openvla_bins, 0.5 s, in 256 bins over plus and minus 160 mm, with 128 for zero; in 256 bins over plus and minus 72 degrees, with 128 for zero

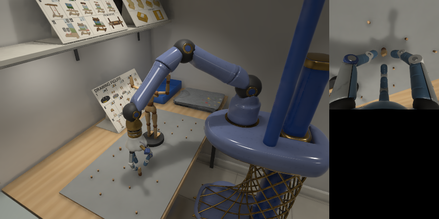R -114 240 860, 5 91 40, -99 9 -8, 37, tips 0 -26 147, 23 13 147, -23 13 146. Base. Camera 1514, -3 -86 -50

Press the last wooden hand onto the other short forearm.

128 164 148 128 128 128 0 128 140 128 118 122 128 136 124 128 128 128 128
